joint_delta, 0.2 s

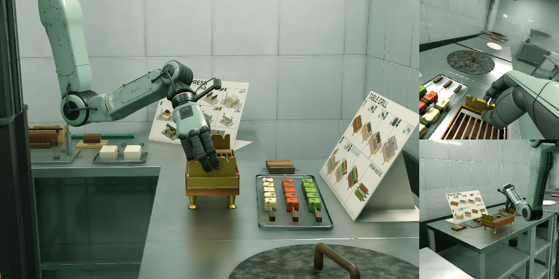R joints 29 3 112 -28 -83 68, 503 -322 132, 33 -5 -94, -9 -100 2, 18, tips 19 37 148, 31 74 150, 8 75 150, -13 50 77. Torso joints 836. Base. Camera 422 -1759 529, 5 97 -23, 100 -6 -1

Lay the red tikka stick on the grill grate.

R500500500500500500499t500499500i500500500m500499500r500498503 B500500500
